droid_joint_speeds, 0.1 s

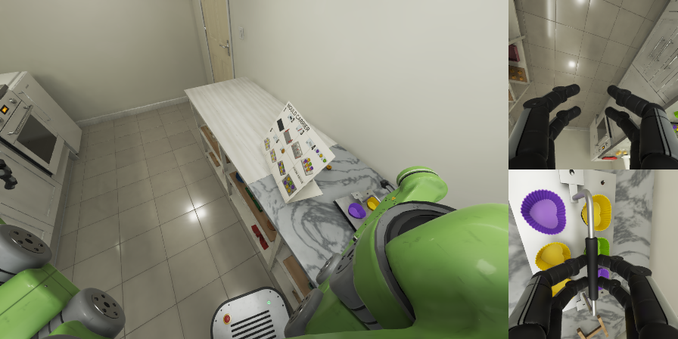R joints 64 -27 69 87 116 138 148, 223 -587 115, -1 -40 -92, 1 -92 40, 9, tips 18 -13 145, 18 12 145, -18 12 144, -18 -13 145. L joints 38 40 68 23 57 -144 -43, 555 564 325, 27 21 -94, -47 88 6, 38, tips 18 27 146, 18 -27 147, -18 -26 146, -18 26 146. Torso joints 704. Base. Head -17 49. Camera 108 -22 688, 63 -19 -75, -29 -96 0

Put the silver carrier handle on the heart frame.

[-0.03, 0.02, -0.05, 0.01, 0.01, -0.03, 0.05, 1.00, 0.000, 0.000, 0.000, 0.000, 0.000, 0.000, 0.000, 0.000, 0.000, 0.000, 0.000, 0.000, 0.00, 0.01, -0.02, 0.00, -0.01, 0.01, 0.00, 0.70, 0.000, 0.000, 0.000, 0.000, 0.000, 0.000, 0.000, 0.000, 0.000, 0.000, 0.000, 0.000, -0.001, 0.000, 0.000, 0.00, 0.00, 0.00]
